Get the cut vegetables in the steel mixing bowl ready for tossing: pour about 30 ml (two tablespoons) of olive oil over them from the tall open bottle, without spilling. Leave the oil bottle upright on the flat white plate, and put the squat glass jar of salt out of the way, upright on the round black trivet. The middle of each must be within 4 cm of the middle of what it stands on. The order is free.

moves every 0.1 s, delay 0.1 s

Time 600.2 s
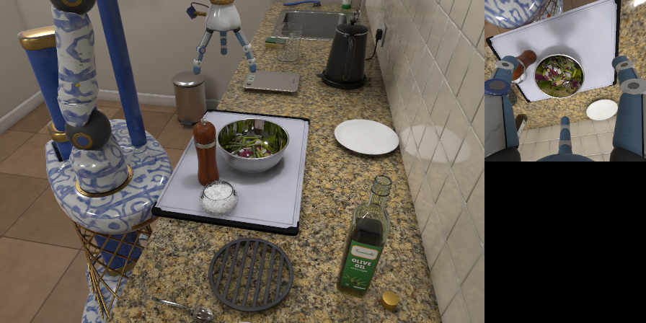C538 R486593477501600500583499556142t500418647i571541647m429541647e410543451

hold
R501500499
R506503498500500498500
R514508495501500496500
R522512490501500494500
R531516486501500492500
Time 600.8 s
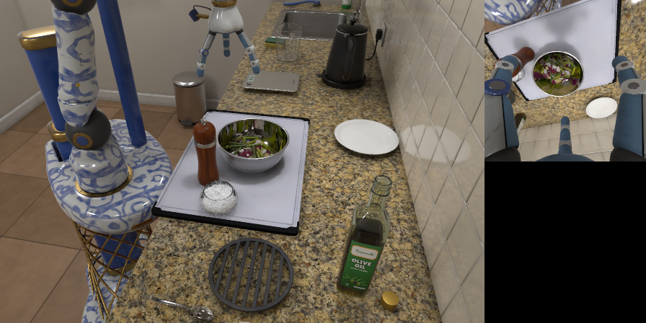C538 R489594476504600501583496556142t500418647i571541647m429541647e411543450

R538520481500500489500
R544524475500500486500
R549526468499500484500
R552528460497499483500
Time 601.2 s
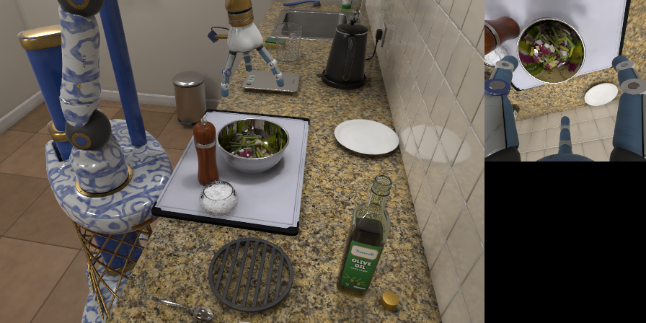C538 R506603467519598502582483555142t500418647i571541647m429541647e415544449

R552528454495498481500
R550527446493498479500e512504496
R547526440491498478500
R542524437488497478500
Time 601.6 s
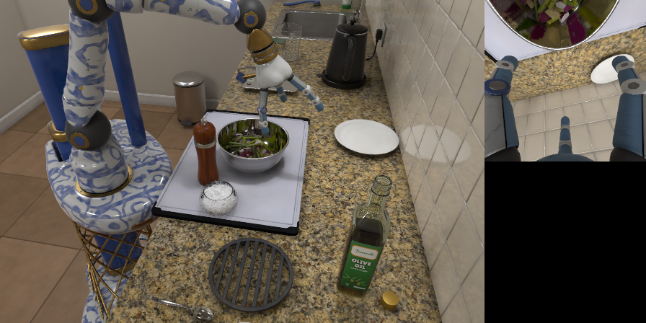C538 R530615447544590496573466559142t500418647i571541647m429541647e422546446

R534521433485496478500
R525518433484496479500
R517514434483496480500
R509511436481496481500
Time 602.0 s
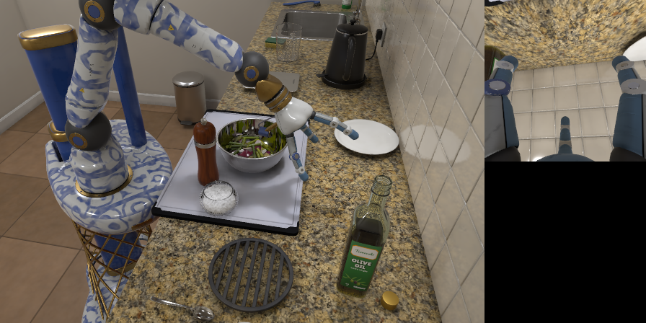C538 R548625414573566481556459572142t500418647i571541647m429541647e431549440

R501508441480496482500e516508494
R494504448480497484500e514508490
R487501452480498485500e513508489
R483500459481497486500e512508489
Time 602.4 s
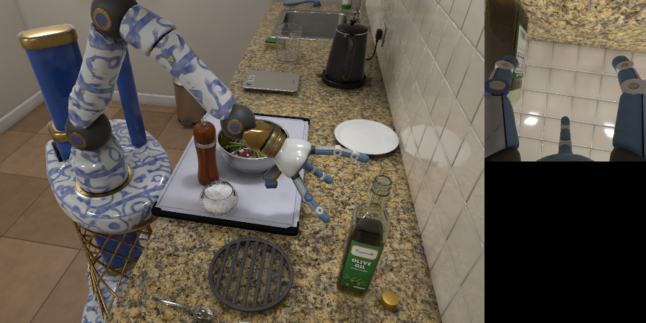C538 R548627389587538470542471586142t500418647i571541647m429541647e437553436

R481499467482497488500
R479497474484498490500
R479496479486499491500
R481496484488499492500
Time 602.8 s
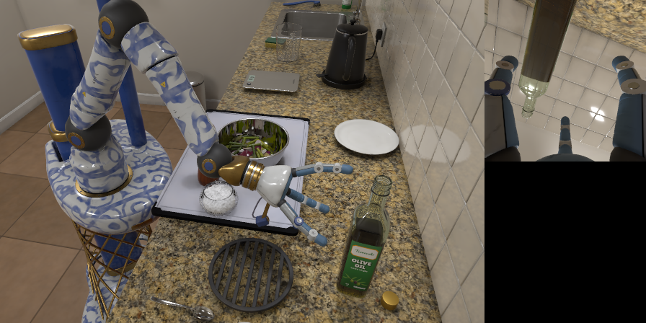C538 R540626376593517467535486593142t500418647i571541647m429541647e440555432

R484497488490499493500
R486497491492499495500
R490497495494499497500e505503499
R494499498497500498500
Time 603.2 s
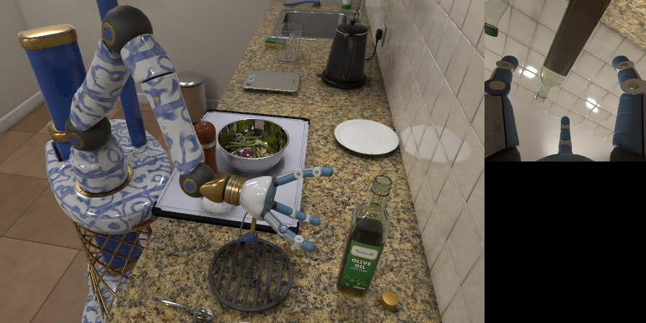C538 R533624371594503467533498594142t500418647i571541647m429541647e442557428

hold
hold
hold
hold
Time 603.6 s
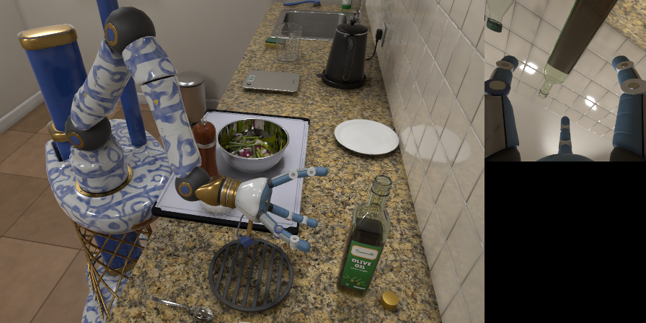C538 R531624370594500467533500594142t500418647i571541647m429541647e443558429

R505503498
R512508495500499500500
R519513492500498500500
R524516491
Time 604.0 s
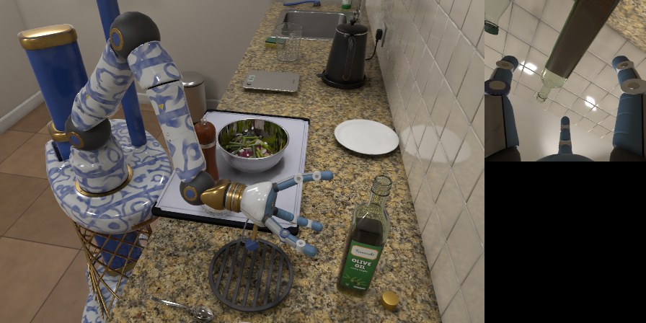C538 R537627368595500469531500595142t500418647i571541647m429541647e447562426

R528516490500499500500
R530513489500498500500
R528508489
R524503490
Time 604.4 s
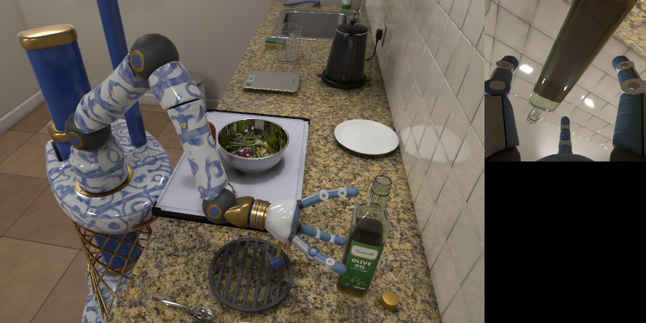C538 R549633363596500471529500596142t500418647i571541647m429541647e455571422

R518501493
R513500495
R507499497
hold
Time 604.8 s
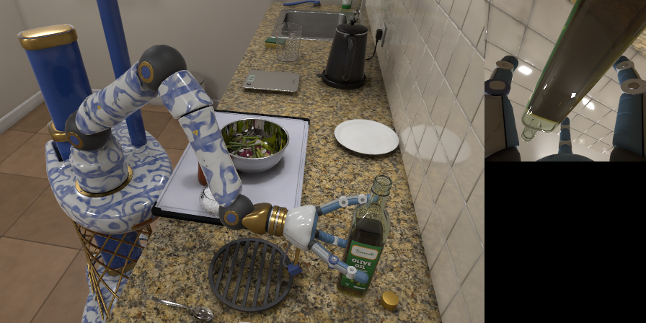C538 R556633361596500471529500596142t500418647i571541647m429541647e458574421

hold
Rt500505500i496497500m504497500
Rt500512503i487493503m513493503
Rt500535507i486492503m514492503
Rt500541505i486492502m514492502
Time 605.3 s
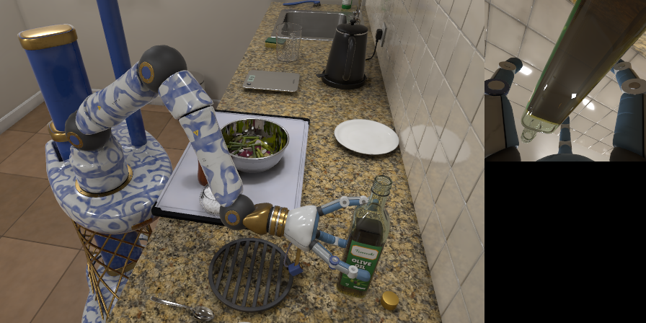C538 R556633361596500471529500596122t500433650i561535649m439535649e458574421

Rt500542501i489493500m511493500
Rt500541494i491495499m510494499
Rt500540490i491495498m509493498
Rt500541487i490491498m509489499
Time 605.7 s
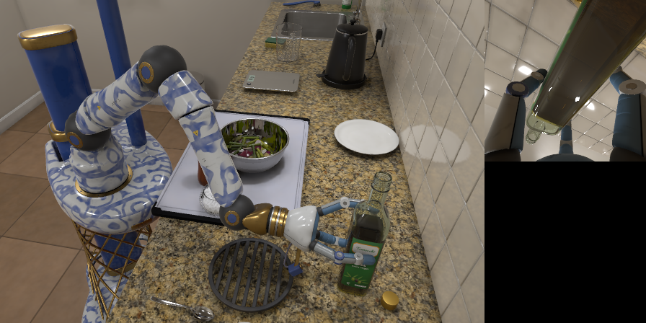C538 R555633361596500471529500596092t500463654i552533648m447536648e458574421

Rt500543483i490489499
Ri490486500m509483501
Ri491484501m509481501
hold
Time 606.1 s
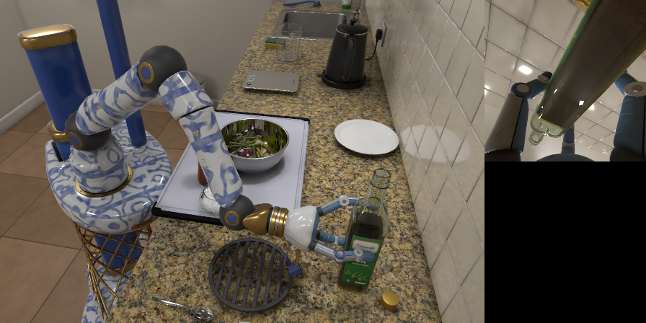C538 R555633361596500471529501596092t500470653i552539646m447542646e458574421

R500499501
R500491501
R501481501
R500468500
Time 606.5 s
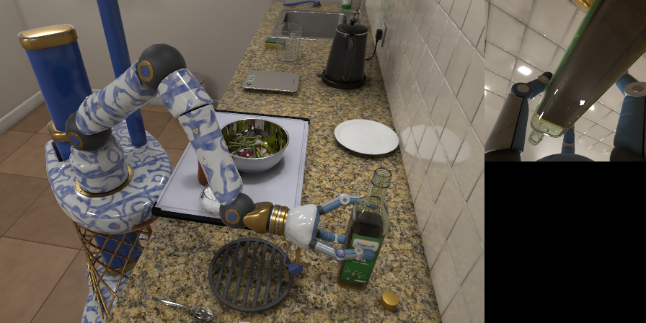C538 R556631361596501471529500596092t500470653i552540646m448542646e457573421

R499462500
R499466500
R499475500
R500486500
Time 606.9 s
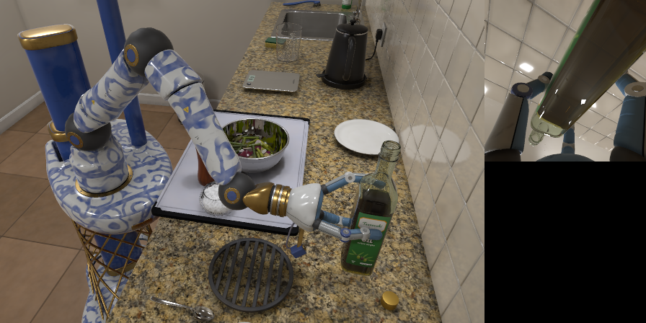C538 R556617361596500471529500596092t500470653i552540646m448542646e452566424

R500494500
hold
hold
hold
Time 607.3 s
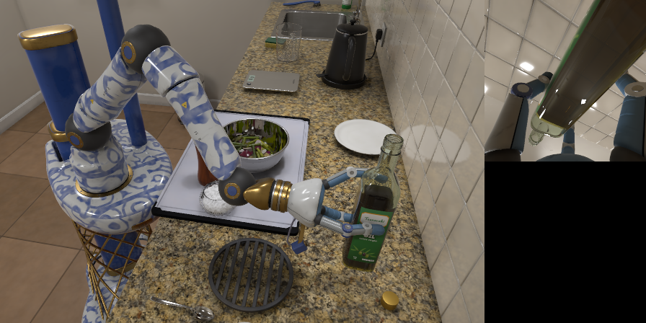C538 R556615361596500471529500596092t500470653i552540646m448542646e450565424

R499498500
hold
R498497500
hold
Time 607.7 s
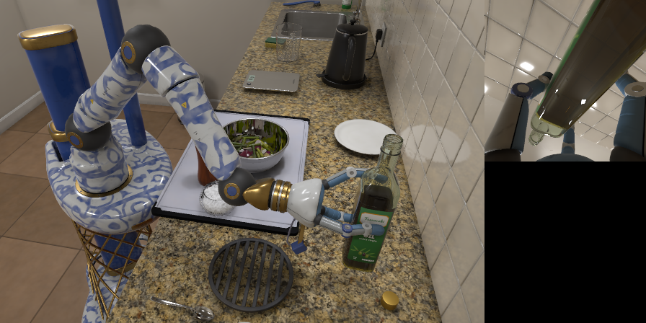C538 R556615361596500471529500596092t500470653i552540646m448542646e450565424

hold
hold
R497497506500498500500
R494495513500496499500
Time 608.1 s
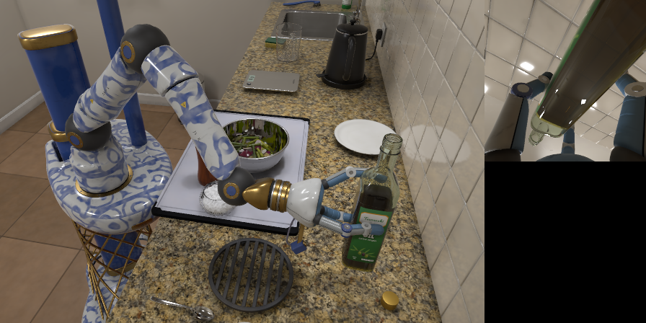C538 R555615361596500471529500596092t500470653i552540646m448542646e450565424

R490493520498493500500
R488492525496490501500
R485491531493488501500
R483491536491486501500
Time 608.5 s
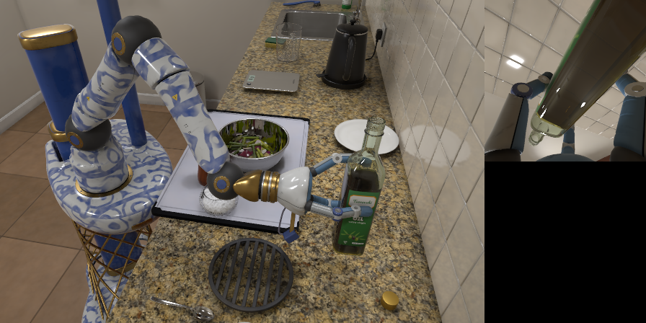C538 R550612373599499485515506599092t500471653i552540646m448542646e444560426

R482493538489485501500
R482495538488485500500
R484499536488486500500
R485502534487486499500
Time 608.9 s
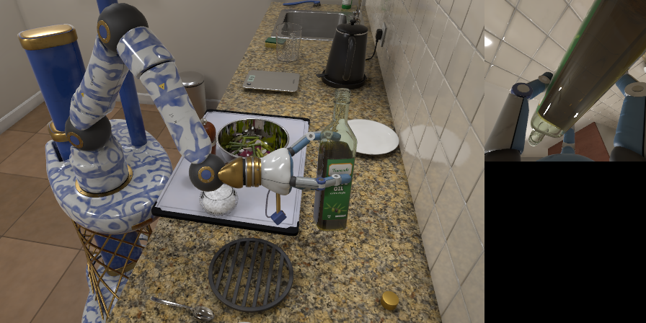C538 R543611388600499504496522598092t500471653i552541646m448542646e440556428

R485504533486487498500
R485506531486487498500
R485508530486488497500e503501504
R486510529486488496500
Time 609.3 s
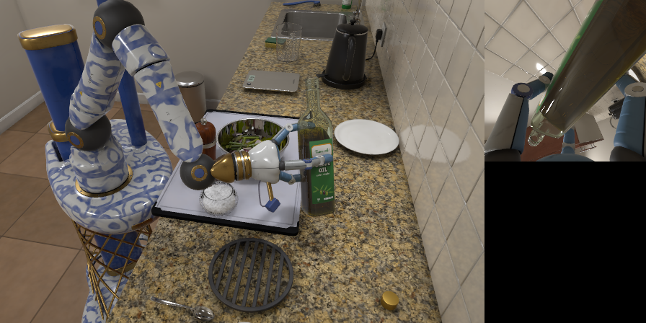C538 R537613403597500523479542589092t500472653i552541646m447543645e438555429

R488511529485489495500
R488512527485489495500
R488512525485489494500
R489512523485490493500
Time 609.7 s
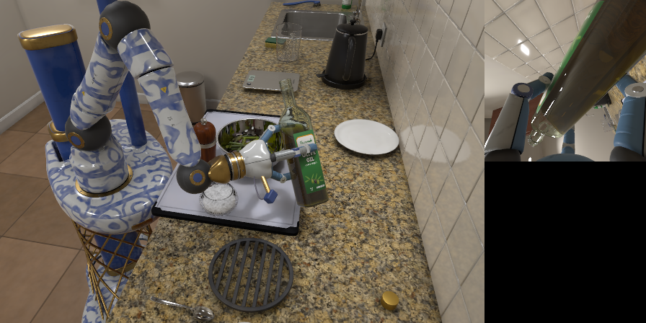C538 R531619416592500538470562573092t500472653i551542646m447543645e440556430

R491511521485492493500
R492509518485492493500
R494507514485493492500
R496506510487495492500
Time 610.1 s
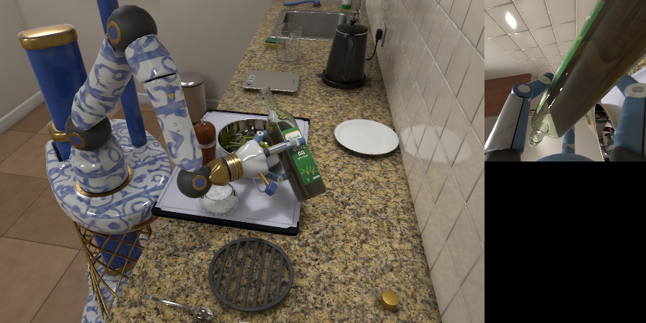C538 R527624425587500550470580553092t500473653i551543646m447543645e443558431

R497504506488496493500
R498503503489497493500
R500502500490499494500
R502500498491500495500
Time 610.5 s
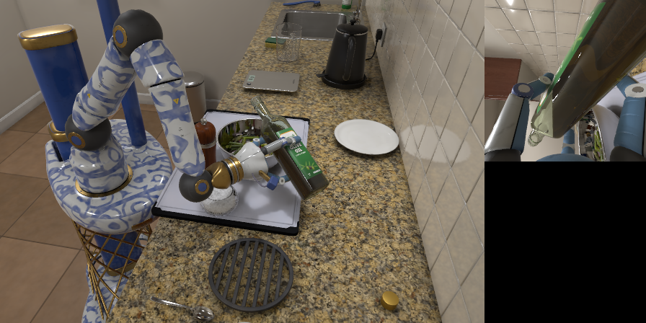C538 R526627427584500554477590536092t500473653i551543646m447543645e446560430

R501499497492500495500
R501499497493500495500
R501499498494500496500
R501499499495500497500
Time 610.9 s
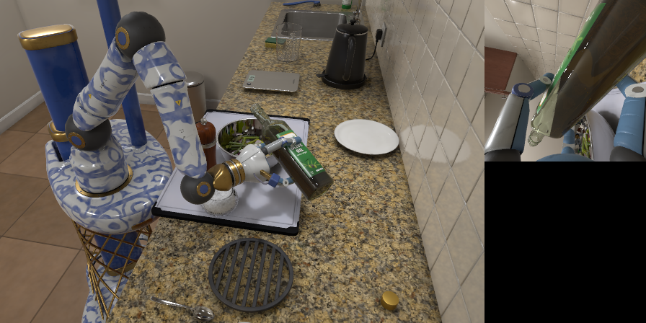C538 R527627426584500554484595525092t500473652i551543646m446543645e447561430

R500499499496500497500
R500499498496500497500
R500499498497500498500
R500499499497500498500
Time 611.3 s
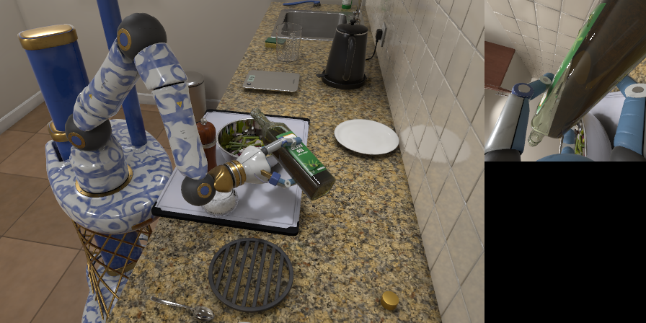C538 R528627425584500554487597520092t500473652i551543645m446543645e448561430

hold
R500498500498500499500
hold
R500498500
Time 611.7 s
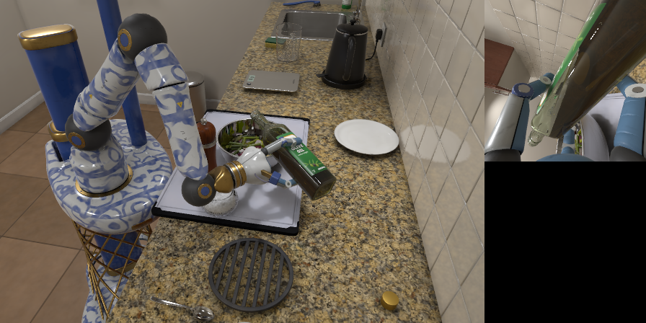C538 R528627425584500554489598517092t500473652i551544645m446543645e448561430

hold
hold
hold
hold
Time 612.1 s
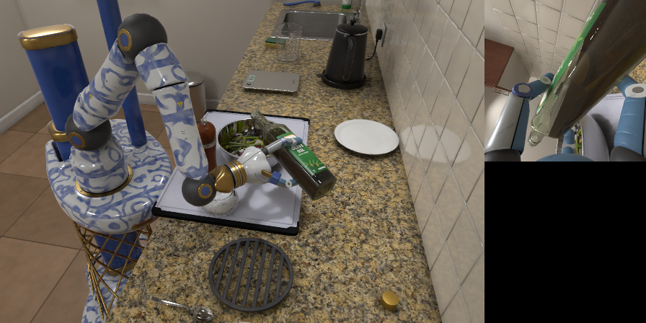C538 R528627425584500554489598517092t500473652i551544645m446543645e448561430

hold
hold
hold
R499496500498500498500
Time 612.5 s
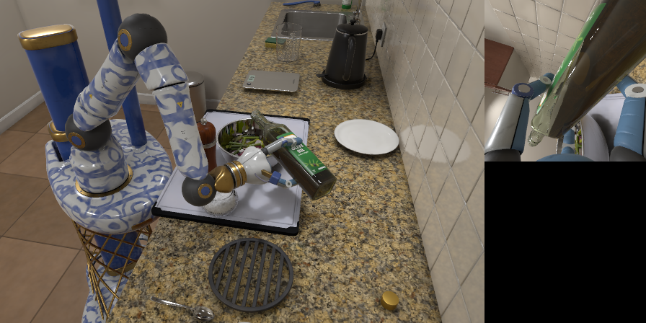C538 R528627425584500554489598517092t500473652i551544645m446543645e448561430

R500494500496500498500
R500493500496500498500
R499493500496500497500
R499493499496500497500e499499504
